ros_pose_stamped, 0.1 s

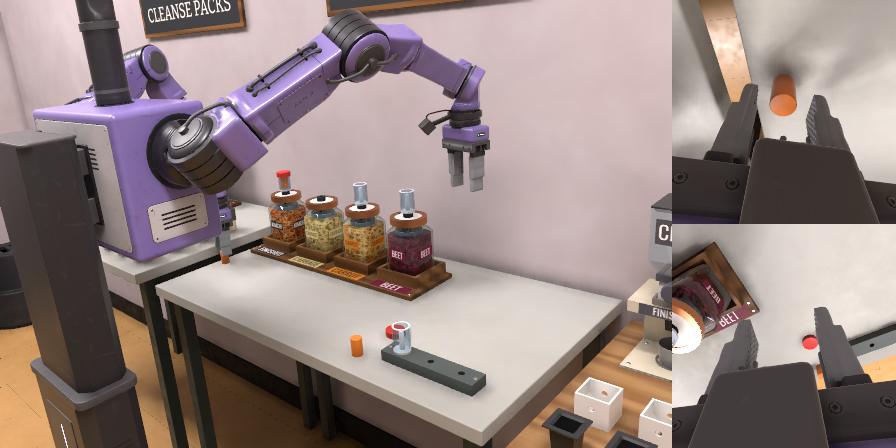R 616 -360 262, 0 0 -100, -28 -96 0, 51. L 442 340 34, 0 0 -100, -29 -96 0, 44. Base. Camera -442 -1056 593, 66 69 -30, 70 -71 -9
right_pose: {position: {x: 0.6160, y: -0.3598, z: 0.2623}, orientation: {x: 0.990, y: -0.143, z: 0.000, w: 0.001}}
right_gripper: {position: 0.0509}
left_pose: {position: {x: 0.4424, y: 0.3400, z: 0.0341}, orientation: {x: -0.989, y: 0.146, z: 0.000, w: 0.002}}
left_gripper: {position: 0.0443}
base: {forward: 0.0000, left: 0.0000, turn_left: 0.000}

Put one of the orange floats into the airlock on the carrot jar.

right_pose: {position: {x: 0.6157, y: -0.3600, z: 0.2624}, orientation: {x: 0.990, y: -0.143, z: 0.000, w: 0.001}}
left_pose: {position: {x: 0.4426, y: 0.3401, z: 0.0342}, orientation: {x: -0.989, y: 0.146, z: 0.000, w: 0.002}}
left_gripper: {position: 0.0153}
